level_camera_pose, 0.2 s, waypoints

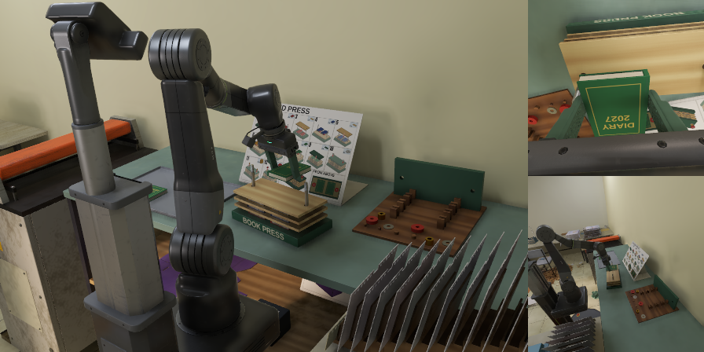R 22 567 1387, 19 97 17, -69 1 72, 73. Base. Camera 760, -3 39 92, 100 7 0
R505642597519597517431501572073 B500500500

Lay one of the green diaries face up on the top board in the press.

R505644597519597517431501572063
